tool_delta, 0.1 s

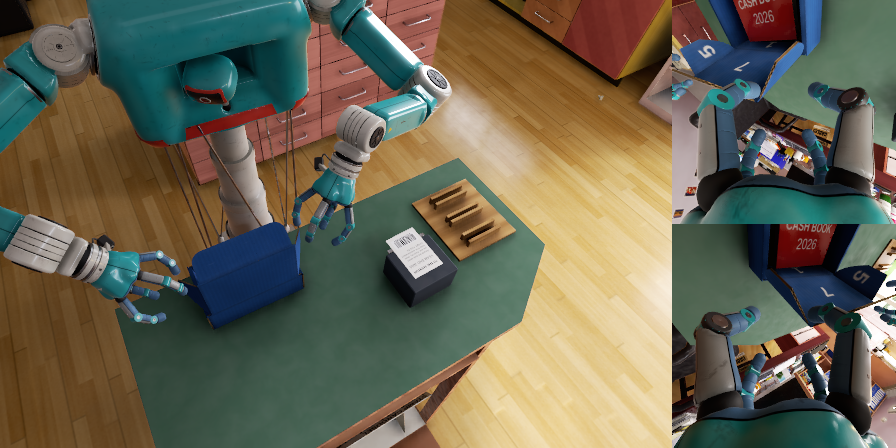R -293 713 363, 61 79 4, 78 -59 -19, 70, tips 0 -42 123, 41 0 123, 0 42 123, -42 0 123. L -29 714 501, -38 79 -49, 27 60 75, 70, tips 0 42 123, 41 0 123, 0 -41 123, -41 0 123. Base. Camera 918, 1 81 59, 100 -1 0

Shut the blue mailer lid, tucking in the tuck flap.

R500525503504506516501t500500500i500500500m500500500r500500500 L501476503496506483500t500500500i500500500m500500500r500500500 B500500500
